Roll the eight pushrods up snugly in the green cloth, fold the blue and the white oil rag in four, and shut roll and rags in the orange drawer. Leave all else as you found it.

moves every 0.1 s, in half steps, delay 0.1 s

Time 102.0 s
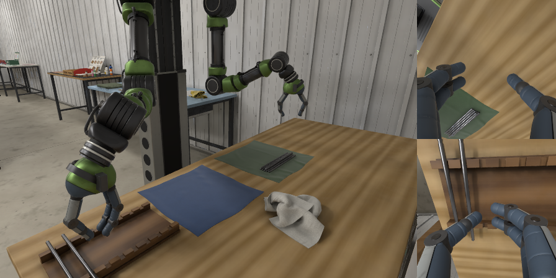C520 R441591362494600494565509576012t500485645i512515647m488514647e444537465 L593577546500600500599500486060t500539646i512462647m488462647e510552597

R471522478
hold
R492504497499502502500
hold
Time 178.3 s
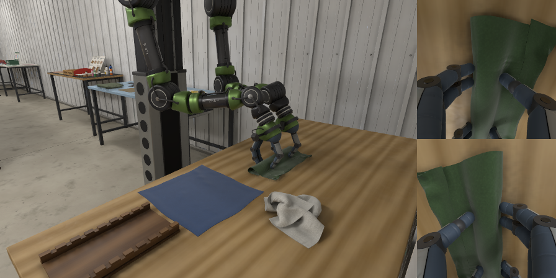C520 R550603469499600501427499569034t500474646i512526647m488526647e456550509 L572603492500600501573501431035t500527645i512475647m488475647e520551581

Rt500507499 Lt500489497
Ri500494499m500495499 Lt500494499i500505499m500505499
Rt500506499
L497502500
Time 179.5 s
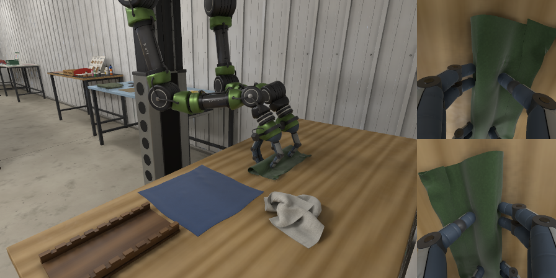C520 R550603469499600501427499569032t500476645i512525647m488524646e456550509 L572603492500600501573501431031t500525645i512476646m488477646e520551580

hold
hold
hold
hold
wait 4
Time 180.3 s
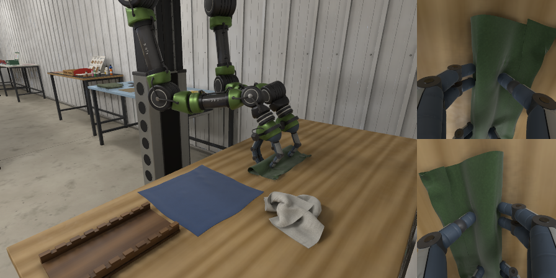C520 R550603469499600501427499569031t500476645i512524647m488524646e456550509 L572603492500600501573501431031t500525645i512476646m488477646e520551581

hold
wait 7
R499500502 L499498502
R499498502 L499496502
R499494502 L499494502
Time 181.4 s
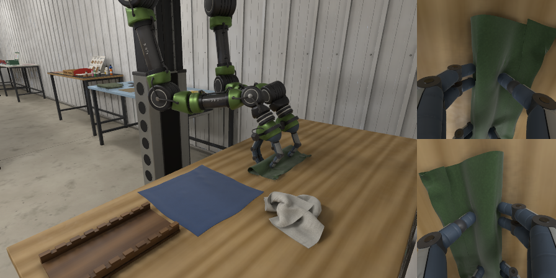C520 R550603469499600501427499569031t500476645i512524647m488523646e456550509 L572603492500600501573501431031t500525645i512476646m488477646e520551581

R499490502t500506498 L497490500t500494498i500505499m500505499
R499488502t500506498i500494498m500496499 L497488500t500493498i500506499m500505499
R500486500t500506499i500494499m500496500 L497486500t500493498i500506499m500505499
R500484500t500505499i500495499m500496500 L499486502t500494499i500505499m500505499
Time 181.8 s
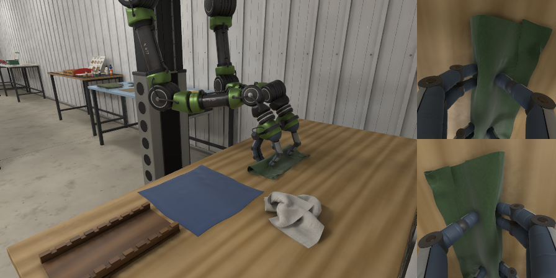C520 R550602469499600501427499569025t500480644i512522646m488521645e456550509 L572602492500600501573501431025t500521644i512479646m488480646e520551580

R500486500t500505499i500495499m500495499 L500486500t500494499i500505499m500505499
R499488502t500506499i500495499m500494499 L500488500t500494499i500505499m500506499
R499492502t500506499i500495499m500494499 L500490500t500494499i500506499m500506499
R499494502t500506498i500495499m500495499 Lt500494499i500506499m500506499
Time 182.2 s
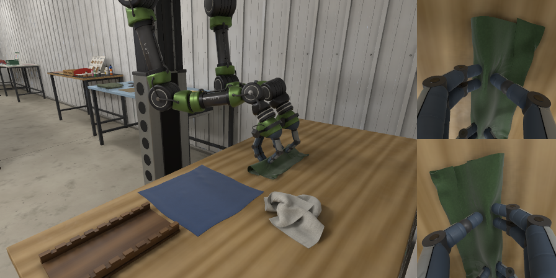C520 R550600468499600501427499569011t500487643i512515645m488515645e456550509 L572600492500600501573501431010t500513643i512486645m488486645e520551580

Rt500506498i500494499m500495499 Lt500494498i500506498m500506498
Rt500506498i500494499m500495499 Lt500494498i500506499m500506499
Ri500495499m500495499 Lt500495498i500505499m500505499
Rt500504499i500496499m500495499 Lt500496499
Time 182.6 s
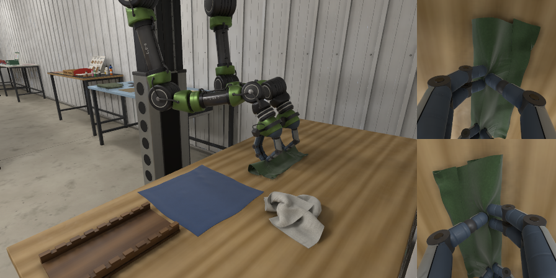C520 R550599468499600501427499569000t500494641i512509644m488509644e456550509 L572599492500600501573501431000t500506641i512493643m488493643e520551580

Ri500496499 Lt500496499i500504499m500504499
Rt500504499m500496499 Lm500504499
Ri500496499 Lt500495499i500504499m500505499
Rm500496499 Li500505498
R498498499t500505499i500495499m500495499 Lm500505498
R500500497 L500500500t500494498i500506498m500506498
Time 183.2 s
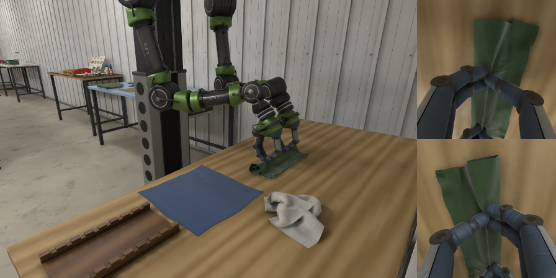C520 R550599468499600501427499569000t500495641i512507644m488507644e456550509 L572599492500600501573501431000t500505642i512494644m488494645e520551580

R502500497m500495498 L502500497
R504502495t500506498i500494498m500494498 L505502496t500494497
R504502495t500507497m500493497 L506502495t500493497i500507498m500507498
R504502495i500493497 L505502496m500507497
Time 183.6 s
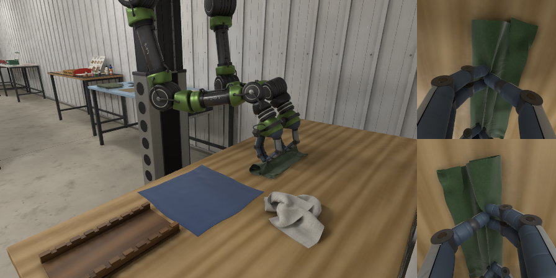C520 R551599468499600501427499569000t500496642i512507645m488507645e457550508 L573599491499600501573501431000t500505642i512494645m488494645e521550580

hold
Li500507497m500507497
R500500500
hold
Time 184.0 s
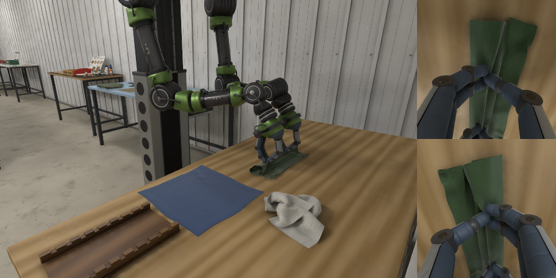C520 R551600467499600501427499569000t500496642i512507645m488507645e458550508 L574600491499600501573501431000t500506643i512494645m488494645e521550579

hold
hold
hold
Rt500505498i500495498m500495498 Lt500494498i500505498m500506498
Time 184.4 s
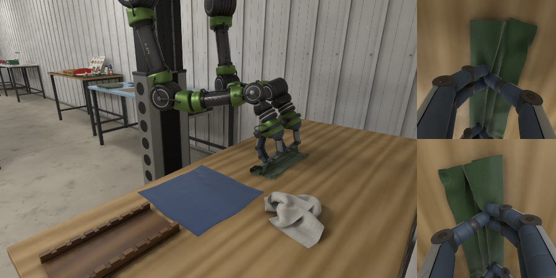C520 R551600467499600501427499569000t500496642i512507645m488507645e458549508 L574600491500600501573501431000t500506643i512494645m488494645e521550579

R496498502t500492502i500507501m500506501 Lt500507501i500493501m500494501
Rt500475503i500521502m500522502 L498498503t500524503i500477502m500477502
Rt500469503i500527502m500527502 Lt500531503i500470502m500474502
R499498502t500473502i500525501m500525501 Lt500526502i500475501m500474501
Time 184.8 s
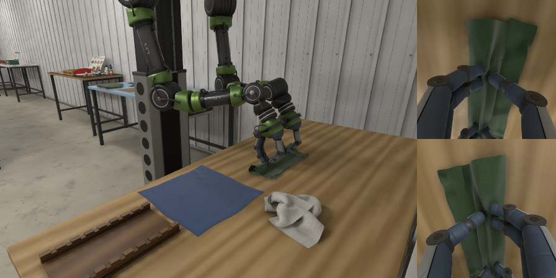C520 R551600467499600501427499569007t500489644i512512646m488512646e458550508 L574600491500600501573501431006t500512644i512488646m488489646e521550579

Rt500485500
Li500494499m500492499
hold
hold
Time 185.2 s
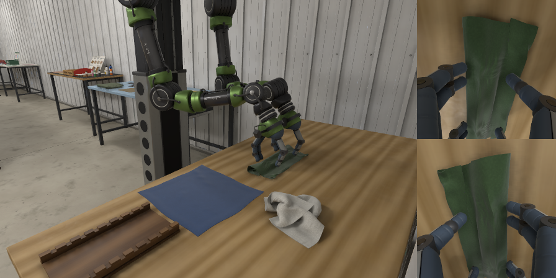C520 R551600467499600501427499569057t500462645i512536647m488537647e458550508 L573600491500600501573501431057t500537646i512464647m488464647e521550579

hold
hold
R498498503
hold
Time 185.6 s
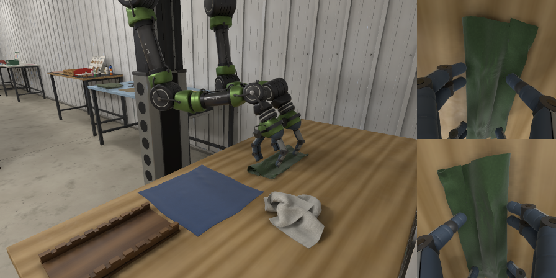C520 R551600467499600501427499569058t500462645i512537647m488537647e458550508 L573600491500600501573501431057t500538646i512463646m488463646e521550579

R496496502 L496498502
R496496502 L496496502
hold
R498498503 L498496503
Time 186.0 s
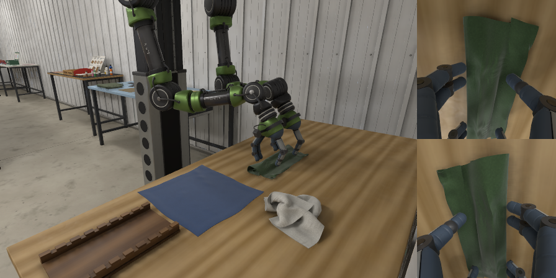C520 R551599467499600501427499569058t500462645i512537647m488537647e457550508 L573599491500600501573501431057t500538646i512463646m488463646e521550579

R498498503
R496498505 L496498505
hold
R496496502 L495496504
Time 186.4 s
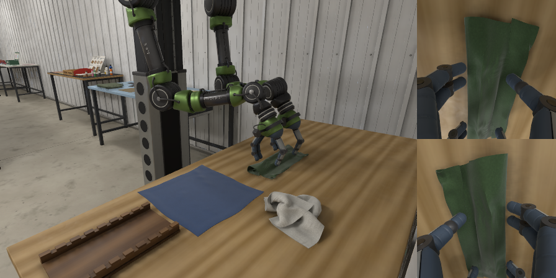C520 R551599468499600501427499569058t500462645i512537647m488537647e457550508 L573599492499600501573501431057t500538646i512463646m488463646e521550579

R496496502
R496496502
L498498503
R498498503 L498498503
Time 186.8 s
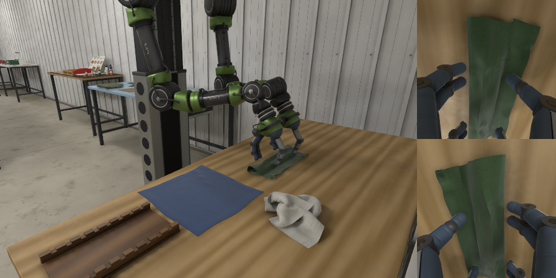C520 R550599468499600501427499569058t500462645i512537647m488537647e457550508 L573599492500600501573501431057t500538646i512463646m488463646e521550580

R498498503
hold
hold
hold
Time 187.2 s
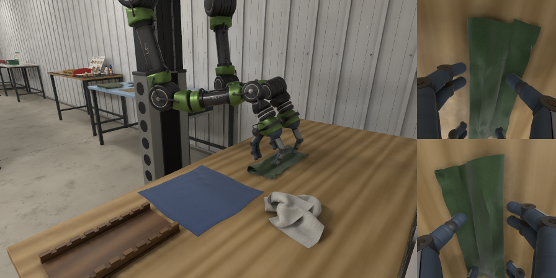C520 R550599468499600501427499569058t500462645i512537647m488537647e456550509 L573599492500600501573501431057t500538646i512463646m488463646e520551580

hold
Rt500501500i500499500m500499500 Lt500499499i500501500m500501500
R496500502t500505499i500496499m500496499 L496500502t500495499i500504500m500504500
R494502505t500503500i500497500m500497500 L494502505498500499500t500498500i500503500m500503500
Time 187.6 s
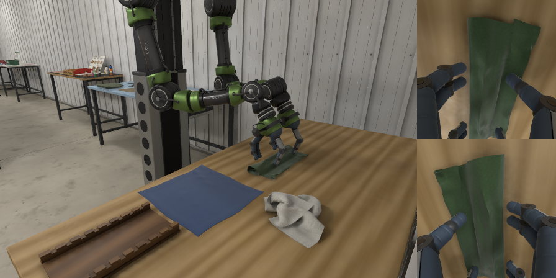C520 R550599468499600501427499569058t500462645i512537647m488537647e456550509 L573599492500600501573501431057t500537645i512463646m488463646e520551580

R492502507498500499500t500505500i500496500m500496500 L492502507t500495500i500504500m500504500
R492504507t500500501i500500501m500500501 L492504507t500501500i500501500m500501500
R495506506m500499500 L494506505t500501500
R498508503i500501500 L496508502i500499500
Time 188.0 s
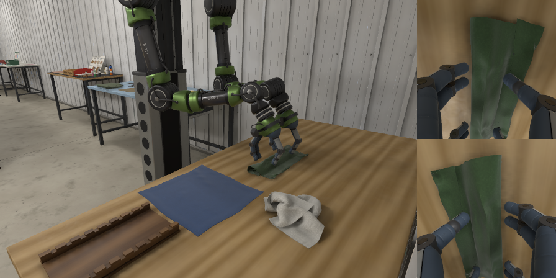C520 R549599469500600500427499569051t500466646i512534647m488534647e455550509 L572599493500600501573500431050t500534645i512467647m488466647e520551581

R499510502 L499510502
R500510500 L500510500
R500510500 L500510500
R500510500m500501500 L500510500498500499500
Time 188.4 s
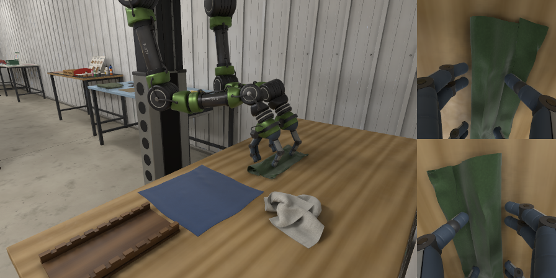C520 R549601469500600500427499569052t500465646i512534647m488533647e455550509 L572601493500600501573501431052t500535645i512466647m488466647e520551582

R498510499 L500510500
R498510499 L499510502
R500510500 L499510502
R500508500 L500508500
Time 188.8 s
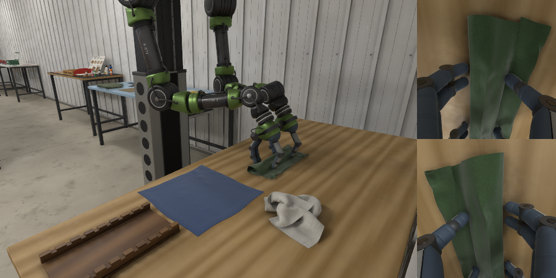C520 R549603469500600500427500569052t500465646i512534647m488534647e455550509 L572603493500600500573500431052t500535645i512466647m488466647e520551582

R500506500 L500506500
hold
hold
Rt500499500
hold
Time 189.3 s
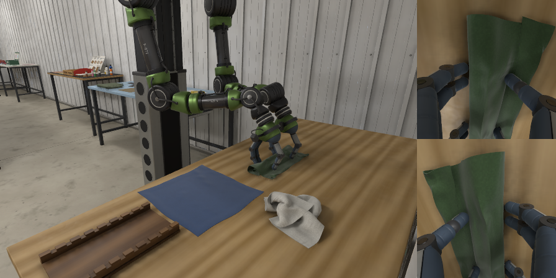C520 R550604469500600500427500569052t500466646i512534647m488534647e455550509 L572604492500600500573500431052t500535645i512466646m488466646e520551582

Lm500499500
hold
Rt500505500i500495500m500495500 Lt500495500i500505500m500505500
hold
Rt500505500i500495500m500495500
Rt500505500i500495500m500495500 Lt500495500i500505500m500505500
Rt500505500i500495500m500495500 Lt500495500i500505500m500505500
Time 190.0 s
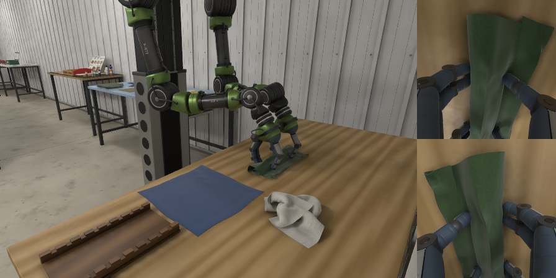C520 R550604469500600500427500569044t500469646i512531647m488530647e455550509 L572604492500600500573500431045t500532645i512470647m488470647e520551582

Rt500505500i500495500m500495500 Lt500495500i500505500m500505500
Rt500505500i500495500m500495500 Lt500495500i500505500m500505500
Rt500505500i500495500m500495500 Lt500495500i500505500m500505500
Rt500501500i500494500m500494500 Lt500499500i500505500m500505500
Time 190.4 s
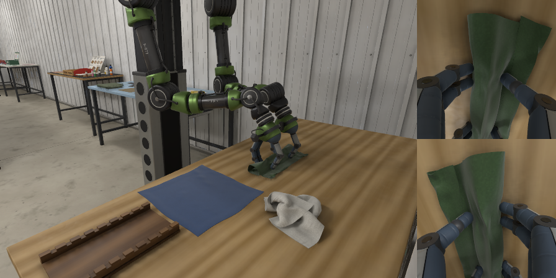C520 R550604469500600500427500569037t500472646i512526647m488526647e455550509 L572604492501600500573500431038t500529646i512474647m488474647e520551582

Li500506500m500506500
Ri500493499m500493499 Li500506499m500506499
Ri500493499m500493499 Li500507499m500507499
Rt500502499i500493499m500493499 Lt500498499i500507499m500507499
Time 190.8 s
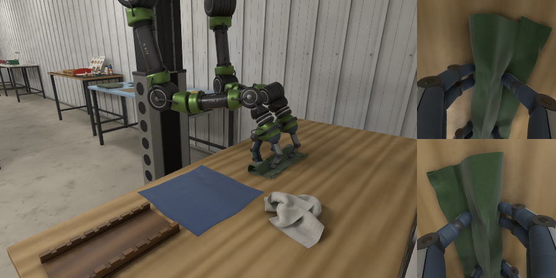C520 R550604469500600500427500569037t500470646i512524647m488524647e455550509 L572604493500600500573500431037t500530646i512476647m488476647e520551582

Ri500493499m500493499 L500502500t500498499
Rt500502499i500493499m500498499 Lt500498499i500507499m500507499
Rt500501499i500493499 Lt500499499
Rt500505499i500495499m500495499 Li500507499m500507499
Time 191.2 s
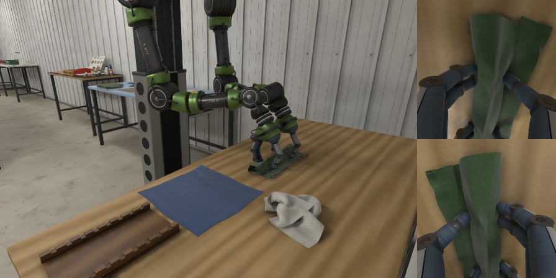C520 R550604469500600500427500569037t500469646i512522647m488522647e455550509 L572604493500600500573500431037t500533646i512478647m488478647e520551582

Rt500508498i500493497m500493498 Lt500494498i500505498m500505498
Rt500509498 Lt500484496i500511496m500511496
Rt500507499i500494498m500495499 Lt500475493i500517493m500517493
Li500516494
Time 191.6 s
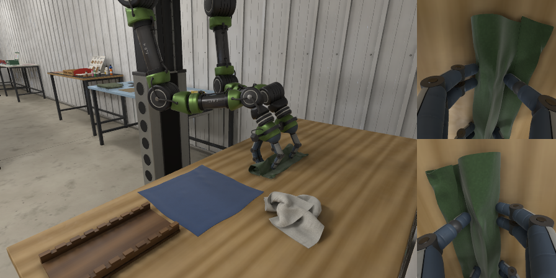C520 R550604469500600500427500569036t500469645i512521647m488521647e455550509 L572604493500600500573500431036t500534645i512480647m488480647e520551582

Lt500485497i500512496m500513496
Lt500493499i500510497m500510497
R499504502 L499510502t500498501i500506499m500506499
Lt500501501i500504499m500504499
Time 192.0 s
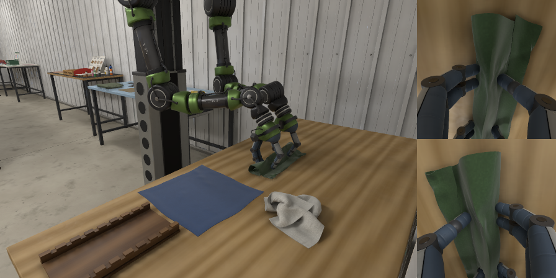C520 R550604469500600500427500569035t500469645i512521646m488521647e455550509 L572603492501600499573499431025t500524643i512482646m488482646e520551582

Lt500500501
Lt500498500
hold
hold
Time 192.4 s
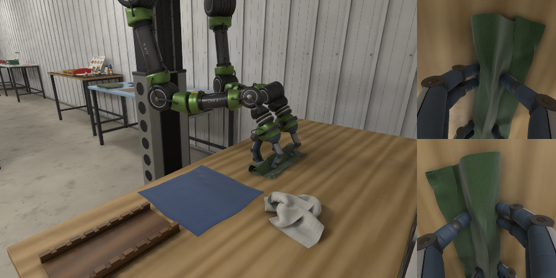C520 R550604469500600500427500569035t500469645i512521647m488521647e455550509 L572603492501600499573499431028t500528644i512482646m488482646e520551582

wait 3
R499502502t500506499i500496499m500496499 Lt500498500i500503500m500503500
R500502500t500502500i500502500m500502500 L499506502t500501500i500495500m500495500
R500500500t500498500i500509500m500509500 L500504500t500505501i500488501m500488501
R500498500t500497500i500511500m500511500 Lt500506501i500486500m500485500
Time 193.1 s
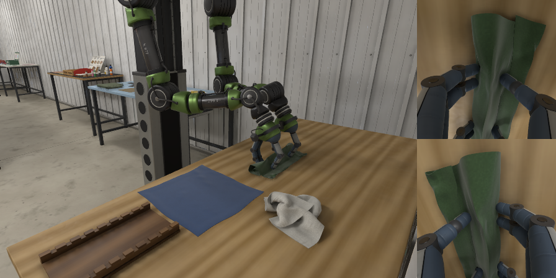C520 R550604469500600500427500569036t500469645i512522647m488522647e455550509 L572603492501600500573499431031t500528644i512480646m488480646e520551582

R500496500t500496500i500511500m500511500 L500500500t500506501i500488500
R500494500i500506500m500506500 L500496500t500504501
Rt500499500m500502500 Lt500502500i500497500
hold
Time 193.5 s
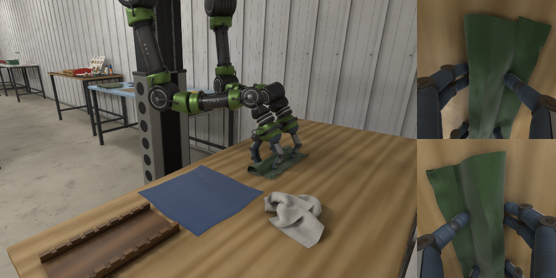C520 R550603469500600500427500569051t500465645i512533647m488533647e455550509 L572603492500600500573500431050t500535646i512467647m488467646e520551581

Lt500499500
hold
L499498502
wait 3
Rt500496500i500504500m500504500 L500498500t500504500i500496500m500496500
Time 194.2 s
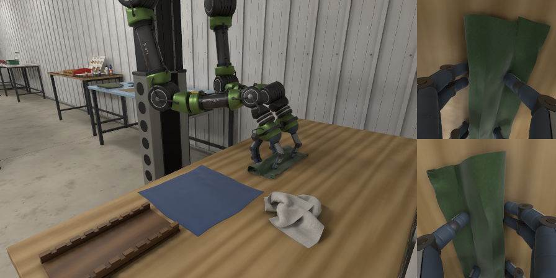C520 R550603469500600500427500569051t500465645i512533647m488533647e456550509 L572603492500600500573500431050t500534646i512467647m488467646e520551581

R499496502t500488500i500513500m500513500 Lt500513500i500488500m500488500
R500496500502500501500t500482500i500518500m500519500 L500496500500500503500t500519500i500482500m500482500
R501494498 L500494500502500504500
R501492498502500504500 L501492498
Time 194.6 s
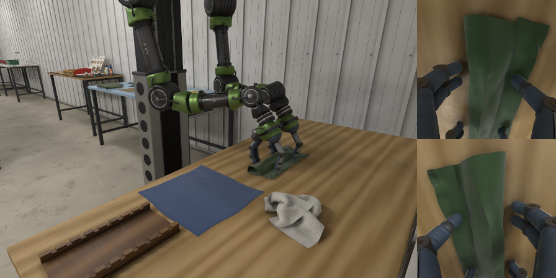C520 R550603468500600501427499569076t500453646i512546647m488546647e456550509 L572603492500600500573500431076t500547646i512454647m488454647e520551581

R501492498 L501490498503500502500m500496500
R501492498502500504500 L501490498503498502500i500498500
R501492498503500502500i500501500 L501492498
R501492498503500502500 L501492498503500502500
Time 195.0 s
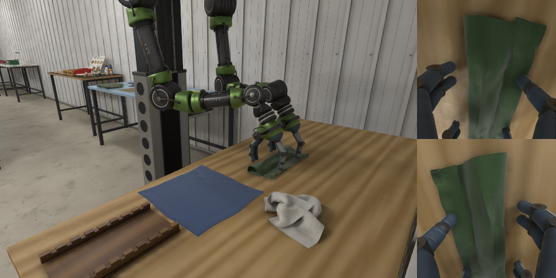C520 R551602468498600502427497568087t500447645i512551647m488552647e457550508 L573602492498600502573503432088t500553646i512449647m488448647e521550580

R501492498503500502500 L501492498503500502500
R500492500
R500494500 L500494500
hold
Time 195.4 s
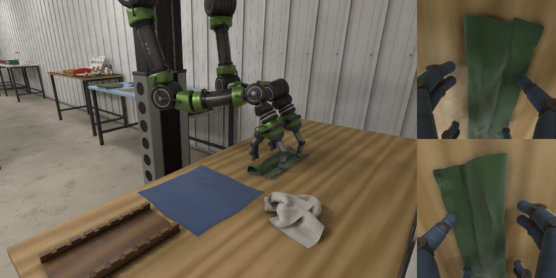C520 R551601468496600503427495568087t500447645i512552647m488552647e459549507 L573601491497600503573505432088t500553646i512448647m488448647e522550578

hold
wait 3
R496500502
R495500504 L496500502
R494502505 L494502505
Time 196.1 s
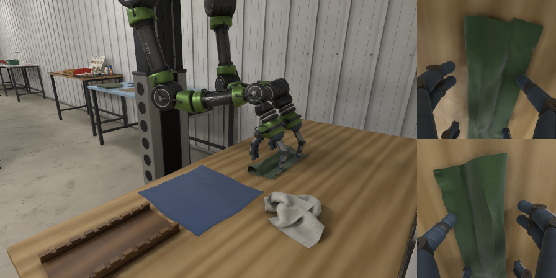C520 R551601468496600503427495568087t500447645i512552647m488552647e459549507 L573600491497600503573505432088t500553646i512448647m488448647e522550578

R492502507 L492504507
R491502508 L491504508
R491504508 L491504508
R492504507 L492504507
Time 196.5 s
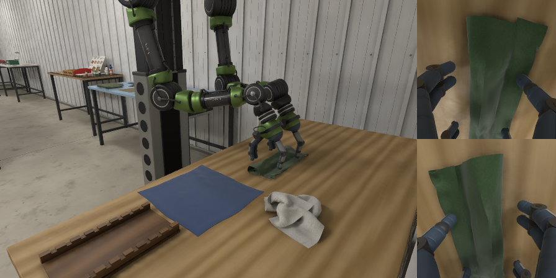C520 R550601469496600503427495568087t500447645i512552647m488552647e458549508 L572601492497600503573505432088t500553646i512448647m488448647e521550579

R494506505 L494506505
R496508505 L496508505
R498510503 L498510503
R499508502 L499508502
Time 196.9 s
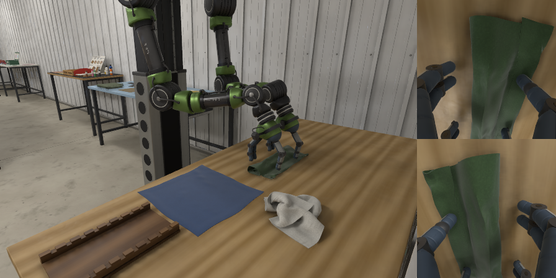C520 R549602469496600503427495568087t500447645i512552647m488552647e457550508 L571602493497600503573505432088t500553646i512448647m488448647e521550580

R501506498 L500506500
R502504497 L502504497
R505502494 L505502496
R505502494 L506502495
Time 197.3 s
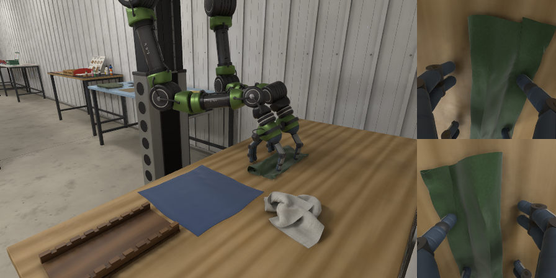C520 R549603469496600503427495568087t500447645i512552647m488552647e457550508 L572603493497600503573505432088t500553646i512448647m488448647e521550580

R508500493 L508500493
R508500493t500499500 L508500493502500501500
R508500493 L508500493
R508500493 L508500493
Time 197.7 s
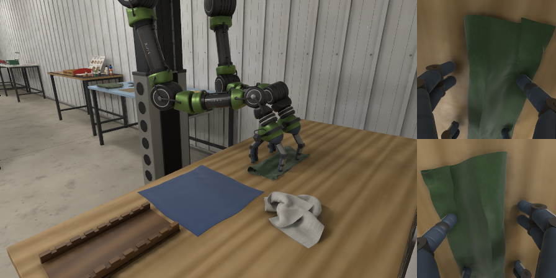C520 R551603468497600503427495568087t500447645i512552647m488552647e458549508 L573603491497600503573505432088t500553646i512448647m488448647e522550578

R508500493 L508500493
R508500493 L508502493
R508500493 L508502493
R508500493t500498501 L508502493
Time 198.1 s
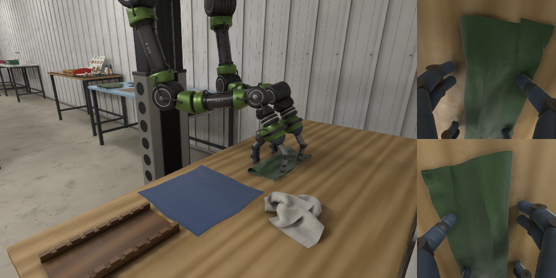C520 R552603467496600503427495568087t500447645i512552647m488552647e460549507 L574603490497600504573505432087t500553646i512448647m488448647e523550577

R508500493 L508500493t500501500
R505502494 L506500495
R504502495 L505500494
R502502497 Lt500502500
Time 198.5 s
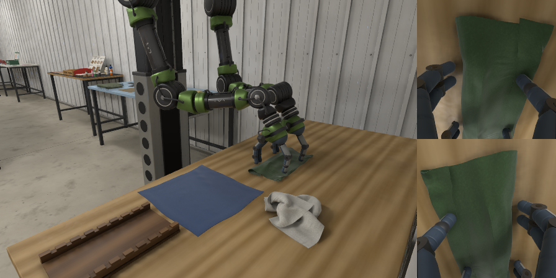C520 R553603465497600503427495568089t500446646i512552647m488552647e461548506 L576603489497600504573505432087t500553646i512448647m488448647e523549575

Rt500500499
hold
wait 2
Lt500501499
R497498500 L499500502
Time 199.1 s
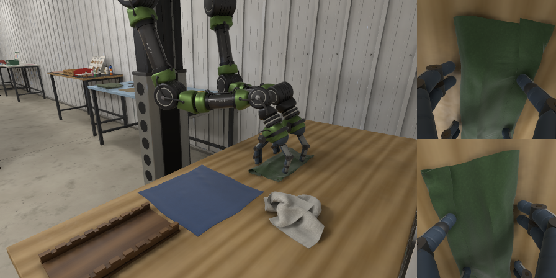C520 R554603465497600503427495568088t500446645i512552647m488552647e462548506 L576603488497600504573505432089t500554645i512448647m488448647e524549575

R497496500 L499496502
R497488500 L499488502t500499500
R497480500t500501501 L499480502
R491472498 L501474508
R482470494t500501500 L506470519498498499500
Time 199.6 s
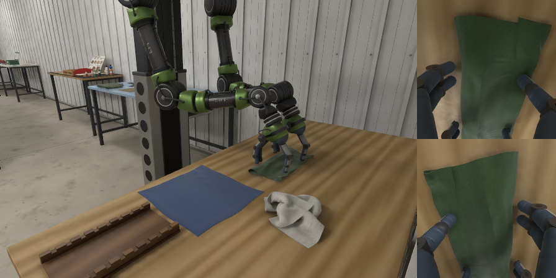C520 R554602465496600503427495568088t500446645i512552647m488552647e462548506 L576602488496600504573505432089t500554645i512448647m488448647e524549575

R465472484498500499500 L514472538497494498500
R444476471497500498500 L524476558497492498500
R437482468 L528480566497490498500
R442486471497500498500 L527486560498490496500
